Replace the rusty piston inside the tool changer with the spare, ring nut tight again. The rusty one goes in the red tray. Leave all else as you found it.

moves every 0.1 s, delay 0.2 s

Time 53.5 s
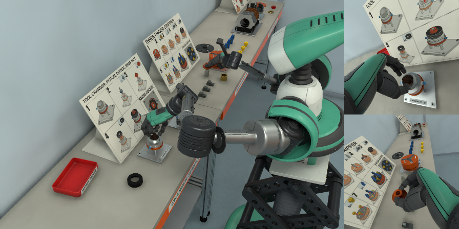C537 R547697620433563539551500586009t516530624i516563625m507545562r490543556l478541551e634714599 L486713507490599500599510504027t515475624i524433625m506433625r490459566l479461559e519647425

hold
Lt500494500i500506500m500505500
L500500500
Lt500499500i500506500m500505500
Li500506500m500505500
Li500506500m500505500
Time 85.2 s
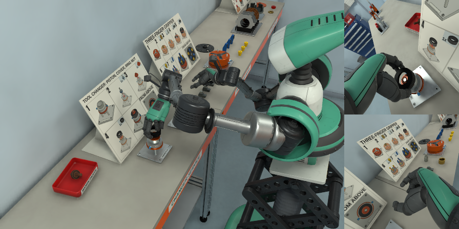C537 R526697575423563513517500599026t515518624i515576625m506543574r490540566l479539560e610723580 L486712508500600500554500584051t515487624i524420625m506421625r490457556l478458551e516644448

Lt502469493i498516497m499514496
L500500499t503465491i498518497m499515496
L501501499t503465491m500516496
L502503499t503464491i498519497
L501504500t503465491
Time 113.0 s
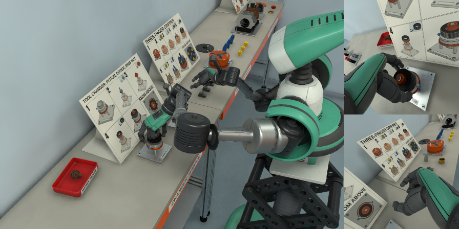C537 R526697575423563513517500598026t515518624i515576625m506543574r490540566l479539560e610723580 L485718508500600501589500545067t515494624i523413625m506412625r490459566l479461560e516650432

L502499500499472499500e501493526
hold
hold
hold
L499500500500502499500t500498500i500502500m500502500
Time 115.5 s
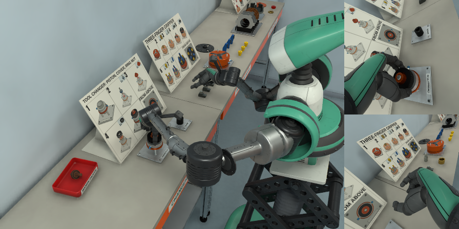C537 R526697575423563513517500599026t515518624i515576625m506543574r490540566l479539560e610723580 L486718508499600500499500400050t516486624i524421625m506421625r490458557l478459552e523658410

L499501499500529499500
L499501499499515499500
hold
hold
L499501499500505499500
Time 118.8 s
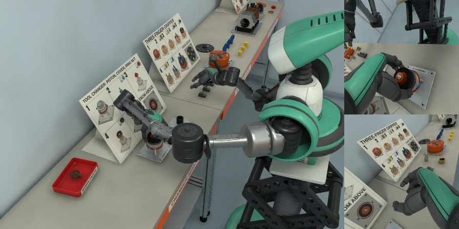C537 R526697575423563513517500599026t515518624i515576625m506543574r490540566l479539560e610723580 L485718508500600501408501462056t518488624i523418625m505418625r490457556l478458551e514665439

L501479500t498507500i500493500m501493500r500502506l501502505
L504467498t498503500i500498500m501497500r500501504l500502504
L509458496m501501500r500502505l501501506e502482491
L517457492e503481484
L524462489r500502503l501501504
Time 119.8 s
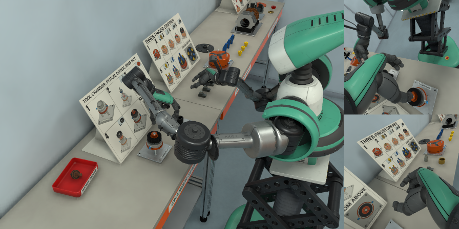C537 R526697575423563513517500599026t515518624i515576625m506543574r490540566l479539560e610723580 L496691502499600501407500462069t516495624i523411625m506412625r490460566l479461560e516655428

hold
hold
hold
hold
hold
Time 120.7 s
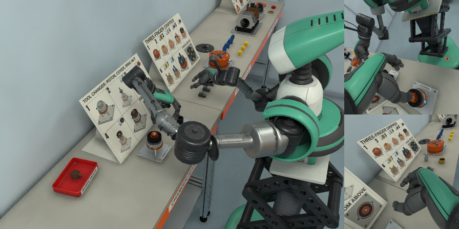C537 R526697575423563513517500599026t515518624i515576625m506543574r490540566l479539560e610723580 L497691502500600501407500462069t516495624i523411625m506412625r490460566l479461560e516655428

done
